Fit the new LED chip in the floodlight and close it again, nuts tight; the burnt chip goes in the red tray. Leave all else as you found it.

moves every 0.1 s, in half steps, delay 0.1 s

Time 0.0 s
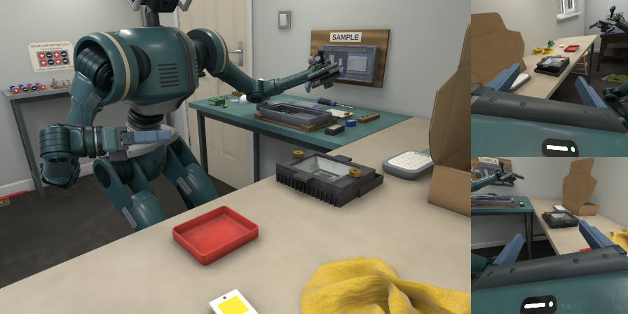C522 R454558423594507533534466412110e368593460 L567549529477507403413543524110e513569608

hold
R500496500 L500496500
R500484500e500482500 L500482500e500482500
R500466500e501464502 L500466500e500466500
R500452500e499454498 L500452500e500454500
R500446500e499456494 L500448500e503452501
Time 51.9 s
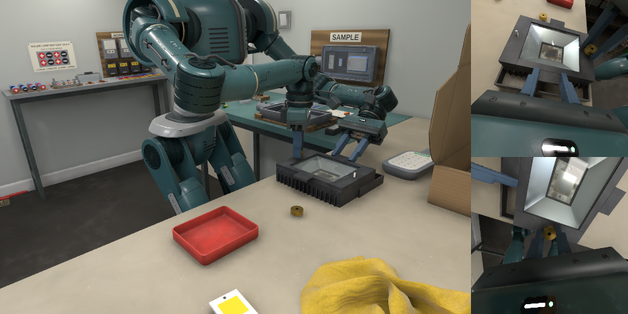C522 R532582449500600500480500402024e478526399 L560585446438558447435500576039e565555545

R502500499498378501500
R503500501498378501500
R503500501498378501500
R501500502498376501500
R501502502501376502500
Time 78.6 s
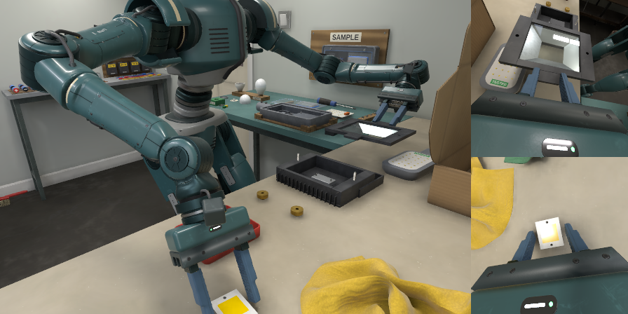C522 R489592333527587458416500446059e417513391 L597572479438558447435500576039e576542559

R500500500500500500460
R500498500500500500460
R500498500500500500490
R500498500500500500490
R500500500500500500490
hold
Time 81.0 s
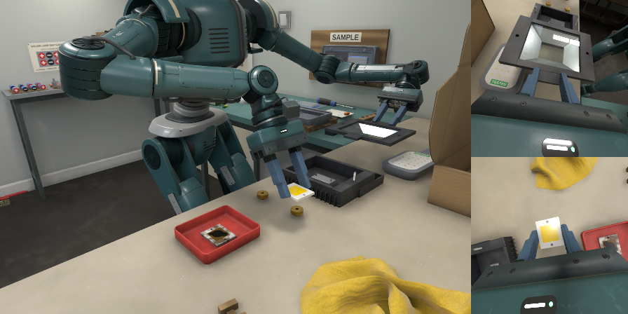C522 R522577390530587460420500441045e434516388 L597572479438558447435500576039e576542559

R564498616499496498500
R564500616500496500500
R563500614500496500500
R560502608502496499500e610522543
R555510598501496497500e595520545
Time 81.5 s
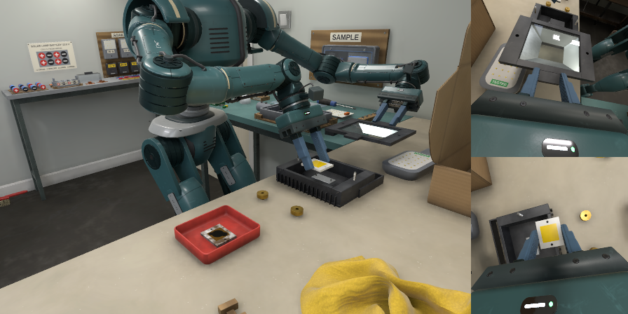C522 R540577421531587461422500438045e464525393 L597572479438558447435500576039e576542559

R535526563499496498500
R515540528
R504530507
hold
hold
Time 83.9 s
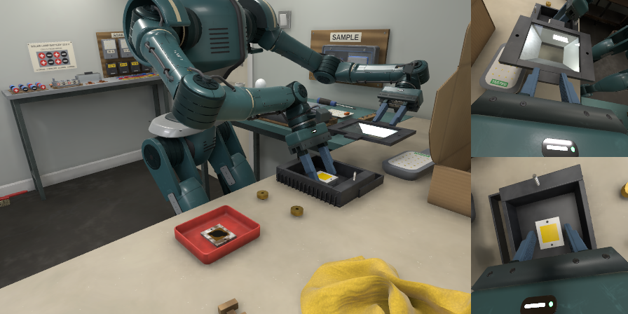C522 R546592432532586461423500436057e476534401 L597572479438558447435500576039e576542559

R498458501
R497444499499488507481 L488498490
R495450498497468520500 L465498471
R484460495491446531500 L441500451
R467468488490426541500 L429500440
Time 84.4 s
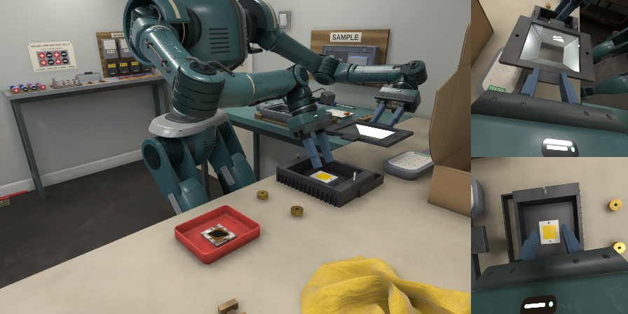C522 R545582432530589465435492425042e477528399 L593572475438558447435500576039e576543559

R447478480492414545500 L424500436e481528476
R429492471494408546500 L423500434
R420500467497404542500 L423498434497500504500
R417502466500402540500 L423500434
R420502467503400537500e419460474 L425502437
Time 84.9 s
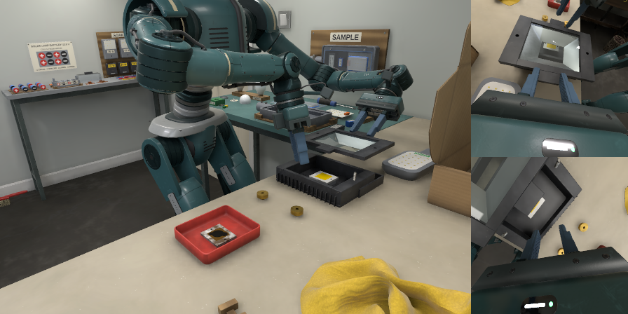C522 R529578426517597480516477404038e465515391 L572573457438557447435500576039e571550553

R418504468506398533500 L435504443
R423504468509402527500 L452514459
R429506471512410523500 L473526478
R449516479509426518500 L490526494
R475530490506446512500 L499512498
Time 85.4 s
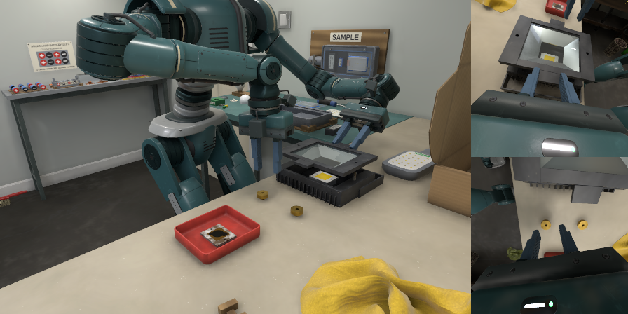C522 R509579418503600497587496450038e443508386 L559577446438557447435500576039e567553546

R493532499505468506500
R498518501
hold
hold
hold
hold
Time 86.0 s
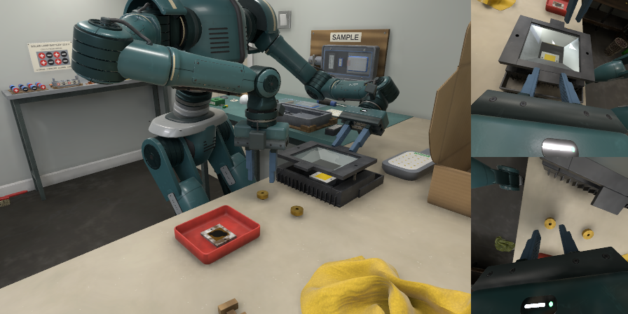C522 R506584417500600500595500468038e441510387 L560578446438557447435500576039e567554545

hold
hold
R503498501
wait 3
R500526500
R502552499 L500502500
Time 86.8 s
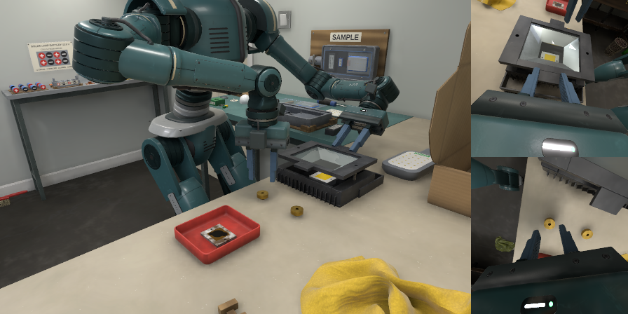C522 R507584417500600500595500468038e442510387 L560578446438557447435500576039e567554545

R502558499 L500508500
R500546500 L499516498
R499526503 L499518498
R501510502 L500520500
L501520502
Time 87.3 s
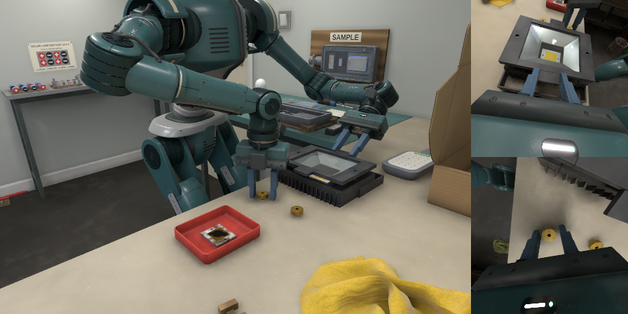C522 R507596417500600500595500468038e444515387 L560582446438557447435500576039e566555545

L500518500
L500510500
hold
L500502500500500500500
R499500498500500500462
hold
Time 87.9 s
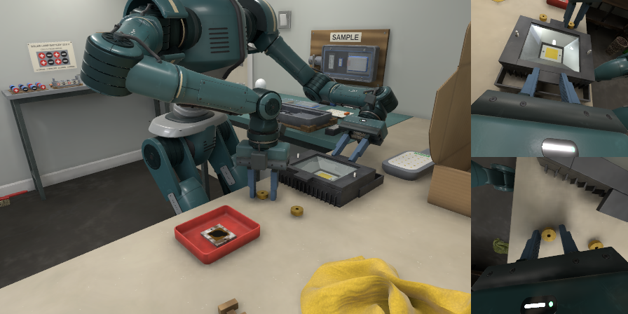C522 R507596417500600500595500468038e444515387 L560585446437557447435500576039e565555545

R500500500
hold
hold
hold
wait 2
R500480500
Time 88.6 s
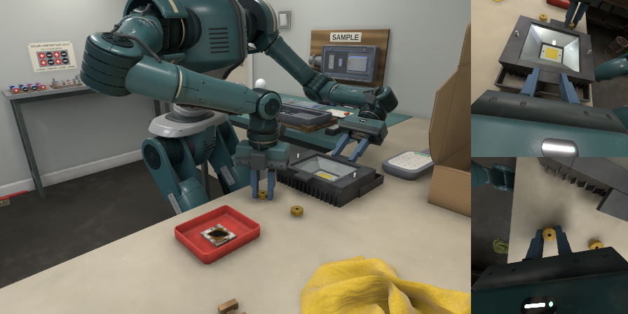C522 R507596417500600500595500468024e444515387 L560585446438557447435500576039e565555545

R500460500500496500500
R499448498500472500500e494470496
R500446500501444502500
R508442507499416503500
R516444519499398503500
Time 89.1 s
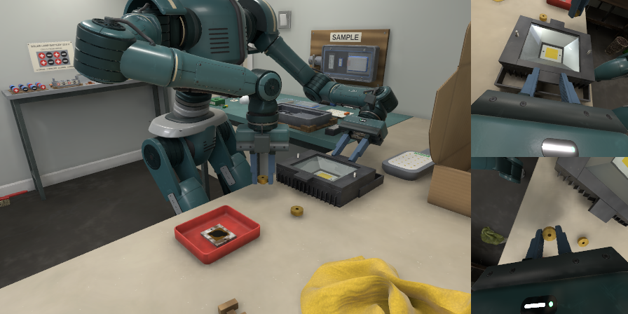C522 R507584418500600500600500496024e443509386 L560585446438557447435500576039e565555545

R530460536500390500500
R545480553501388502500e567486504
R553494565501386502500e590490512
R560498568501386502500
R558500569500386500500
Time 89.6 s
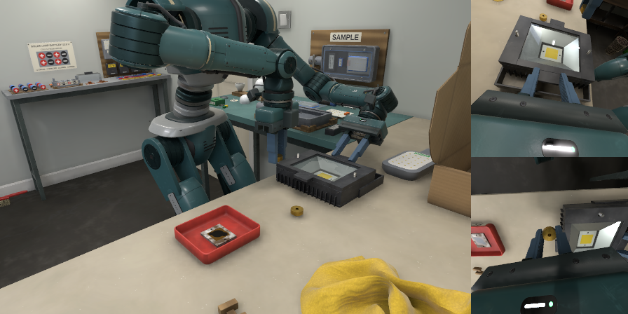C522 R518577430500600500556500583024e456505388 L560585446438557447435500576039e565555545

R558500569500388500500
R556502566500394500500
R551502559501404502500
R540500547500426500500
R526500534500448500500
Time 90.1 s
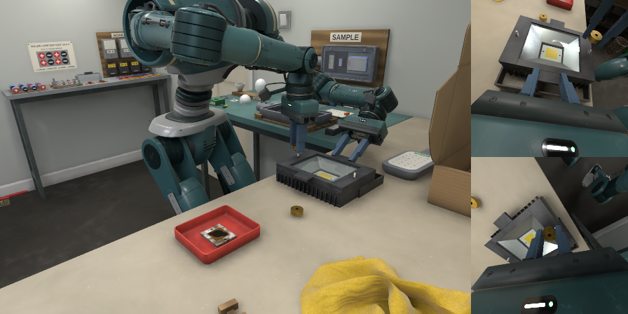C522 R533577447500600500465500594024e479506396 L560585446438557447435500576039e565555545

R513500516500472500500
hold
hold
hold
hold
hold
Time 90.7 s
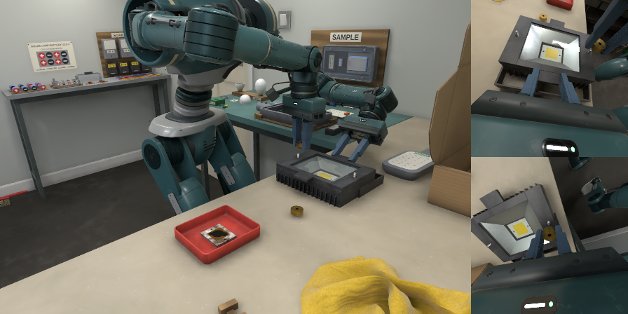C522 R535577450500600500450500586024e484506399 L560585446438557447435500576039e565555545

hold
R493506495
R485510492
R488512495
R496512497
R502514499
R502512499
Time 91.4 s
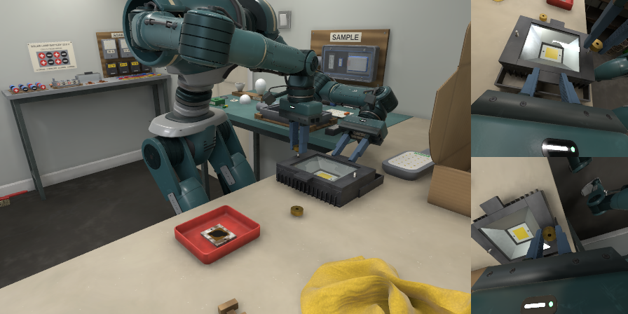C522 R533579449500600500450500586024e482507398 L560585446438557447435500576039e565555545

R500512500
R500512500
hold
hold
hold
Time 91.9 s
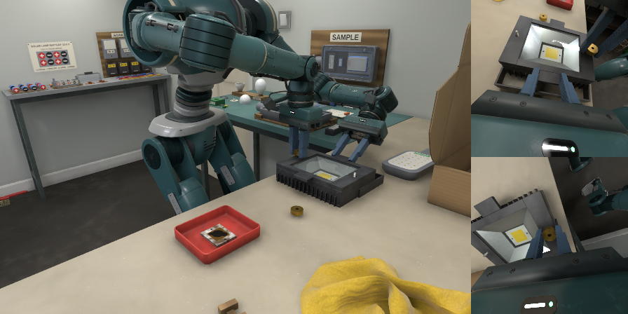C522 R533582449500600500450500586024e483508398 L560585446438557447435500576039e565555545

hold
R500502500500548500500e499498498
R500502500501598497500
R501502502499620498500
R503502501499620498500
R503502501499620498500
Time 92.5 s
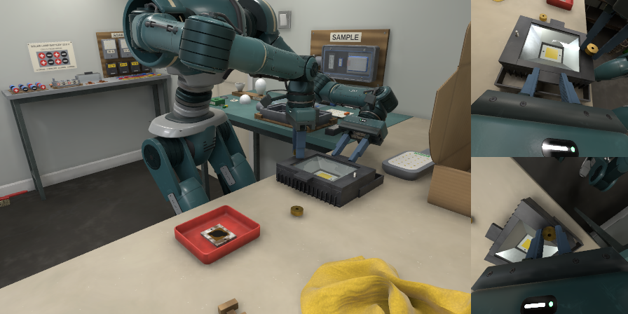C522 R533582449500600500503500600024e482509398 L560585446438557447435500576039e565556545

R503502501499622498500
R503502501498622496500
R503500501498622496500
R503500501500622496500e495510498
R504500500501620497500
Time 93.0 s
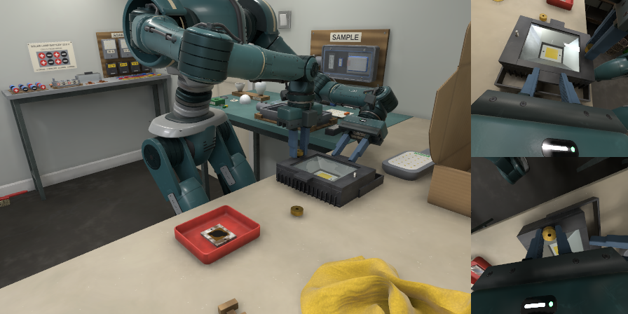C522 R533582449499600500591501542024e481513398 L560585446438557447435500576039e565555545

R504500500501620497500
R504500500500622496500
R504500500498622496500
R504500500498620496500
R504500498500620496500e496512502
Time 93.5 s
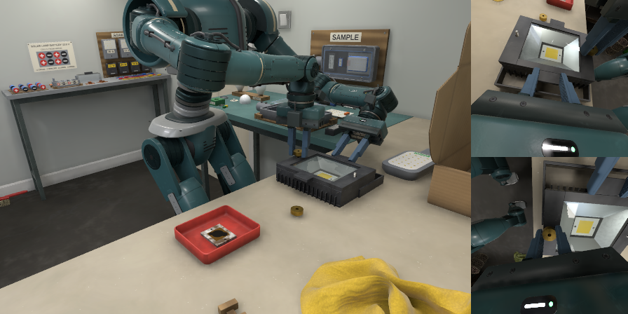C522 R533583449499600500578501437024e480517398 L560585446438557447435500576039e565555545

R504500498500622496500
R504500498498622496500
R504500498498622496500
R504500498498622496500
R504500498498620496500
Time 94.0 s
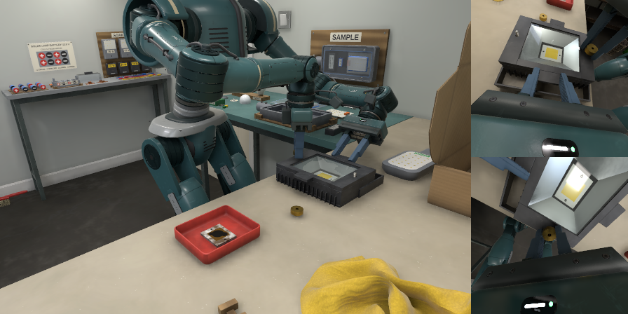C522 R533583449499600501479500402024e479522398 L560585446438557447435500576039e565555545

R504500498499620498500
R504500498499622498500
R504500498499622498500e498516505
R502500499498622496500
R503500501498622496500
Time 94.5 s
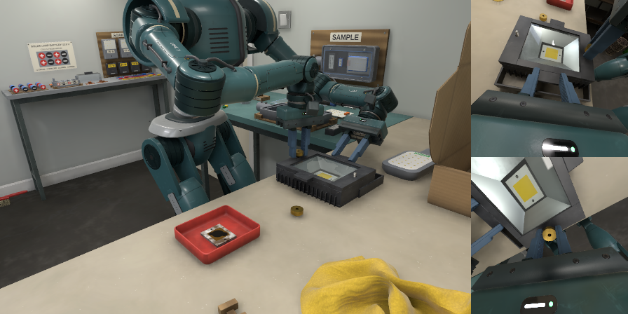C522 R533583449499600501403499475024e478528399 L560585446438557447435500576039e565555545

R503500501499604498530
R504498500501522497500
R502498499500434500500
R500498500498388501500
R500500500498380501500
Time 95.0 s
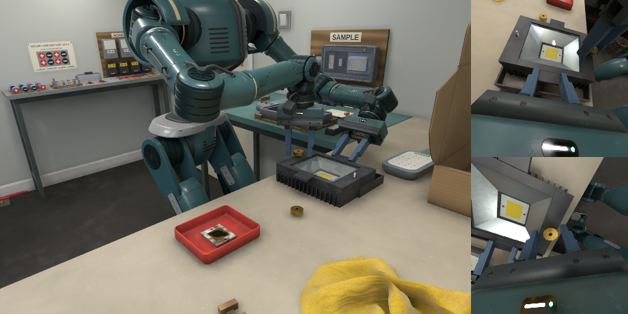C522 R533582449500600500401500516047e477530400 L560585446438557447435500576039e565555545

R500500500501378502500
R500500500501378502500
R500500500500380500500
R500500500498380501500
R499500498499378503500e506472495
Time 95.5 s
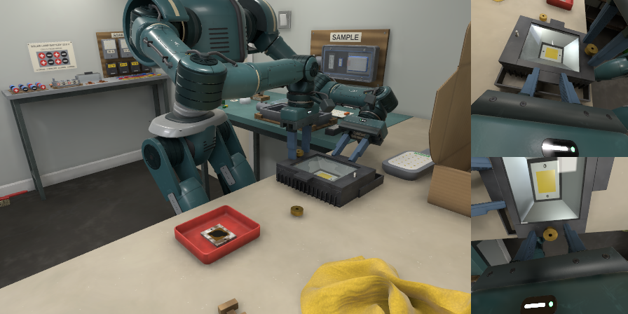C522 R533582449500600500441500419054e478524399 L560585446438557447435500576039e565555545

R500500500499378503500
R500500500501380502500
R500500500501380502500
R501500497500378500500
R500502500500378500500
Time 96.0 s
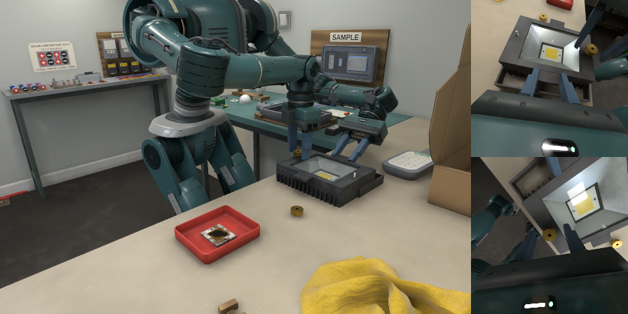C522 R533582449500600500546500411054e480518398 L560585446438557447435500576039e565555545

R500502500499380503500
R500500500499380503500
R500500500501378502500
R500500500501378502500
R500500500499380503500
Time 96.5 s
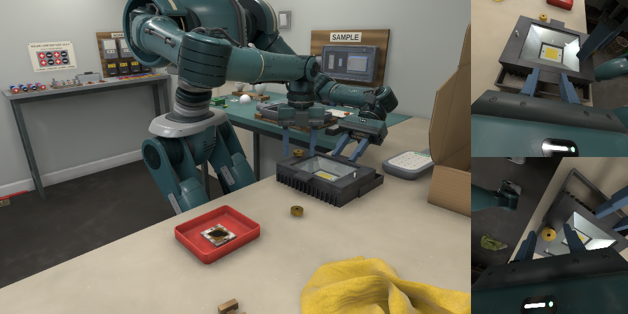C522 R533582449500600500600500502054e481515398 L560585446438557447435500576039e565555545

R500500500498380501500
R500500500500378500500
R500500500501378502500
R500500500499380503500
R500500500499380503460e504482500
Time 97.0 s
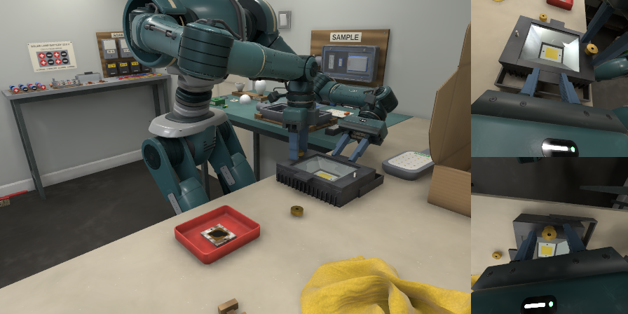C522 R533582449500600500543500590054e482511398 L560585446438557447435500576039e565555545

R500500500501378502460
R500502500501386502460
R501500497500428500460
hold
R500500500498496501500
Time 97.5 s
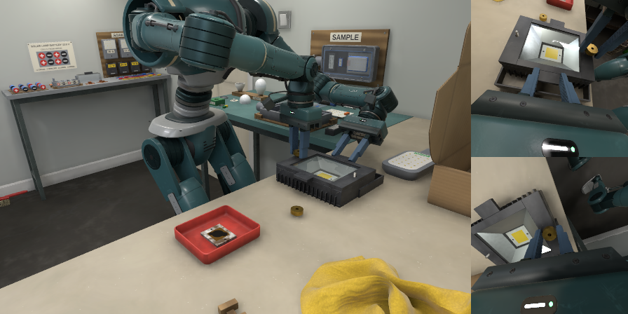C522 R533582449500600500450500587025e482508398 L560585446438557447435500576039e565555545

hold
hold
hold
R502500499500550500500
R502500499502600499500
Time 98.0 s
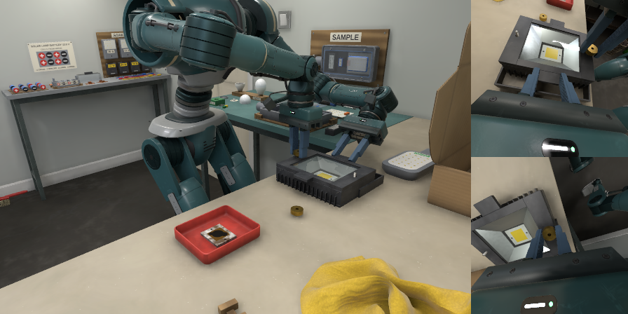C522 R533582449500600500452500587024e483508398 L560585446438557447435500576039e565555545

R502500499501620497500
R502500499499620498500e496504497
R500500500499620498500
R500500500499622498500
R502500499499622498500
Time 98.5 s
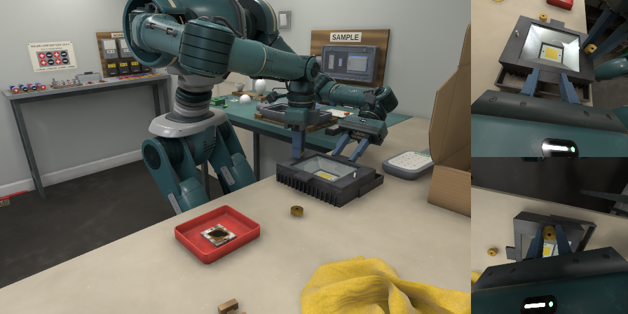C522 R533582449499600500555500584024e482510398 L560585446438557447435500576039e565555545

R502500499499620498500
R503500501498620496500
R503500501498622496500
R503500501498622496500
R503500501501622497500
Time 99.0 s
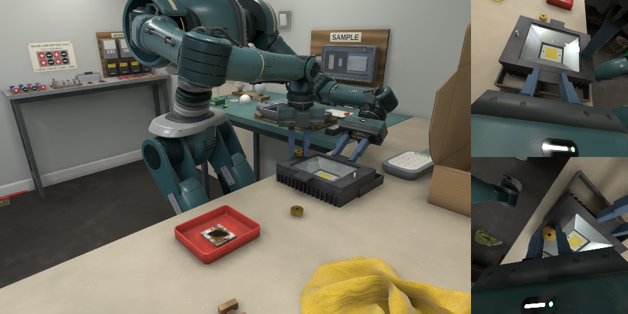C522 R533583449499600500599501488024e481515398 L560585446438557447435500576039e565555545

R503500501501620497500e496512500
R503500501500620496500
R504500500498622496500
R504500500498622496500
R504500500498622496500
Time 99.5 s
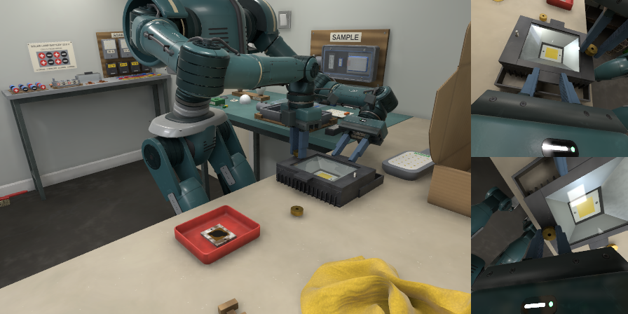C522 R533583449499600500534501406024e480519398 L560585446438557447435500576039e565555545

R504500500498620496500
R504500500498620496500e496512502
R504498500498622496500
R504498500498622496500
R504498500498622496500
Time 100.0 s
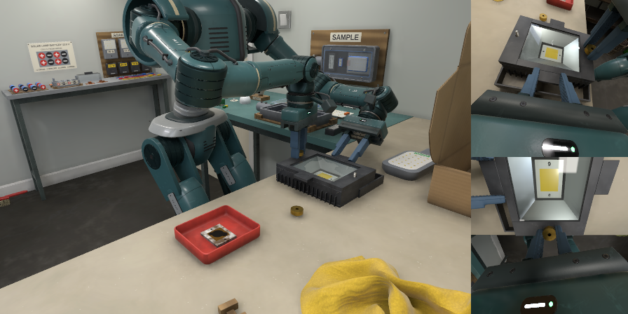C522 R533583449499600500431500428024e478524399 L560585446438557447435500576039e565555545

R504498500499622498500
R504498500501620497500
R504498500500620496500
R504498500499606498530e497514504
R504498498499524498500
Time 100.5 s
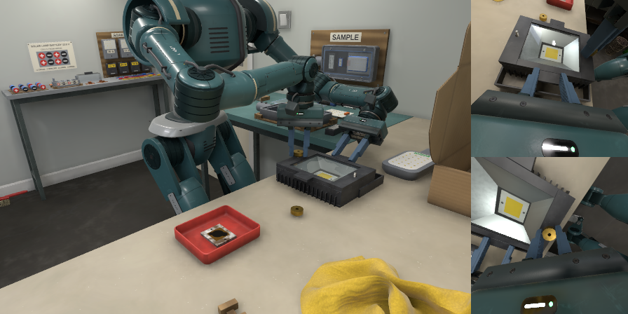C522 R533583449499600500404499528025e477530400 L560585446438557447435500576039e565555545

R502498499500434500500
R500498500500388500500
R500500500500378500500
R500500500500378500500
R499502498498378501500
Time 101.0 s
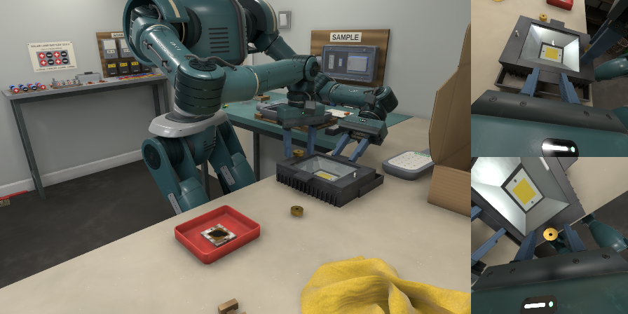C522 R533582449500600500407500462054e478527399 L560585446438557447435500576039e565555545

R500502500498380501500
R500500500499380503500
R500500500499378503500
R500500500501378502500
R500500500501380502500
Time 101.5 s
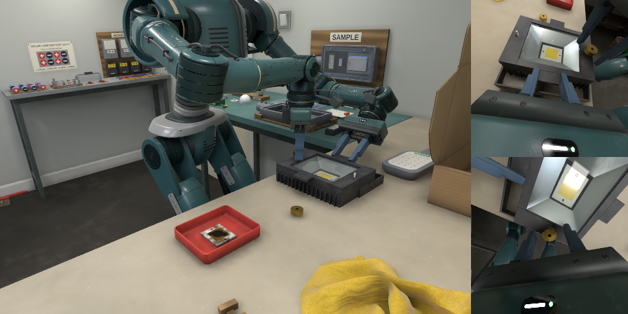C522 R533582449500600500493500400054e479522398 L560585446438557447435500576039e565555545

R500500500501380502500
R500500500498378501500
R500500500500378500500
R500500500501380502500
R499500498499380503500e506478499
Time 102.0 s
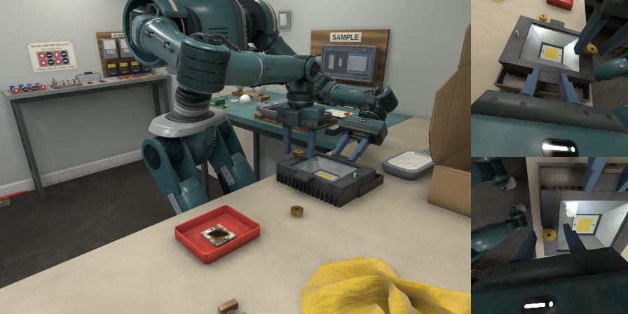C522 R533582449500600500586500449054e480517398 L560585446438557447435500576039e565555545

R502500499499378503500
R500500500501378502500
R500502500501380502500
R499502498501380502500
R500500500499378503500
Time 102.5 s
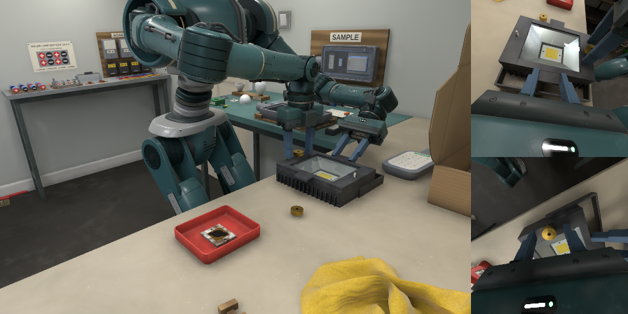C522 R533583449500600500584500554054e481513398 L560585446438557447435500576039e565555545

R500500500500378500500
R500500500501378502500
R499500498499380503460
R500500500499380503460
R500500500501386502460
